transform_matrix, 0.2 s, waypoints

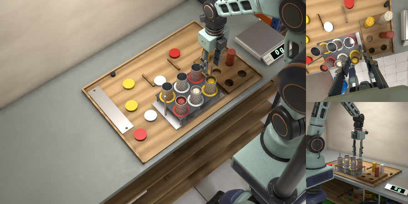R 418 -40 185, -1 0 -100, -1 -100 0, 49. Base. Camera -191 656 1286, 46 -32 -83, -62 -78 -5
matrix: 1.000 -0.013 -0.013 0.418 -0.013 -1.000 -0.002 -0.040 -0.013 0.002 -1.000 0.185; gripper: 0.049
base: 0.000 0.000 0.000

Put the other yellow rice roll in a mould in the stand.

matrix: 1.000 -0.014 -0.015 0.457 -0.014 -1.000 -0.003 -0.070 -0.015 0.003 -1.000 0.187
